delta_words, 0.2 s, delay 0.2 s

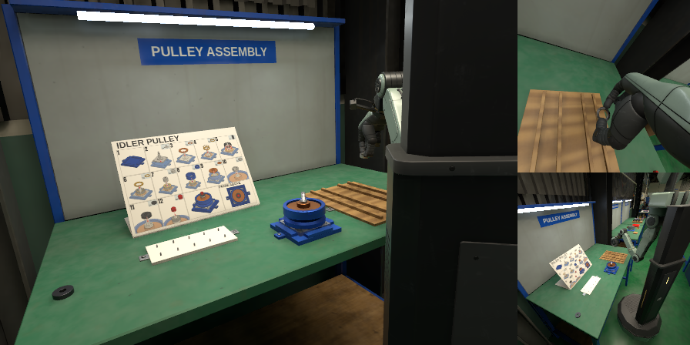R 344 214 1017, -10 99 3, 11 -2 99, 14, tips 22 32 130, 23 77 131, 8 54 76, -13 51 68. Base. Camera 352, -2 23 97, 100 7 0

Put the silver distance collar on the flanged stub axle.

R left 3 up 1 near 2 tipaway 0 close 14t501506497i501494498m500500500r500501500 B421493598
